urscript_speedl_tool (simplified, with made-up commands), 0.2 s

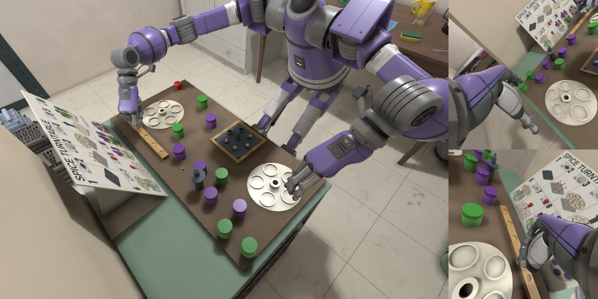R -325 587 593, 0 100 0, -3 0 -100, 2, tips 18 34 106, 19 57 107, 7 44 64, -10 42 57. L 187 450 268, -1 100 0, 93 1 36, 96, tips 15 12 123, 21 -106 124, 4 -106 125, -13 -107 122. Base. Camera 652, -2 79 62, 100 3 0

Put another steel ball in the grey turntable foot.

right: speedl(in_tool([0.173, -0.005, -0.061, 0.01, -0.02, 0.50]), a=5)
right: rq_move(254)
right: set_thumb([0.000, 0.000, 0.000])
right: set_index([0.000, 0.000, 0.000])
right: set_middle([0.000, 0.000, 0.000])
right: set_ring([0.000, 0.000, 0.000])
left: speedl(in_tool([0.000, 0.000, 0.000, 0.00, 0.00, 0.00]), a=5)
left: rq_move(0)
left: set_thumb([0.000, 0.000, 0.000])
left: set_index([0.000, 0.000, 0.000])
left: set_middle([0.000, 0.000, 0.000])
left: set_ring([0.000, 0.000, 0.000])
set_base([0.000, 0.000, 0.00])
